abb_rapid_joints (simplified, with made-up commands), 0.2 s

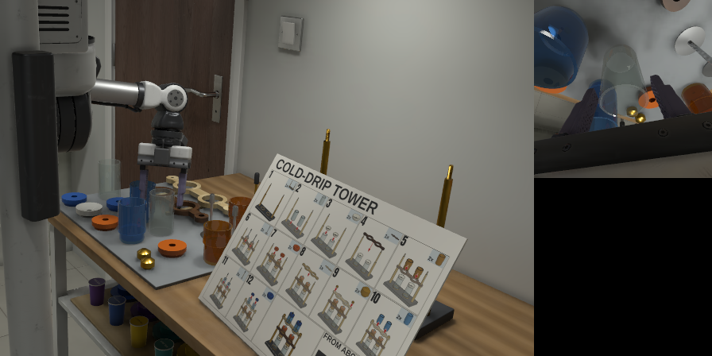R joints -77 89 98 100 80 90 122, 650 198 87, -21 -15 -97, 57 -82 0, 71. Torso joints 682. Base. Camera -218 -710 548, 77 56 -30, 60 -79 8
MoveAbsJ [-76.8,89.1,97.9,100.3,79.5,90.2,122.1], v10, fine, tool0;
g_MoveTo 71.0;
Set_torso [682.3];
Set_base [0.0,0.0,0.0];

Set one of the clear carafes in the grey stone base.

MoveAbsJ [-76.9,89.0,97.8,100.3,79.5,90.2,121.7], v10, fine, tool0;
g_MoveTo 47.0;
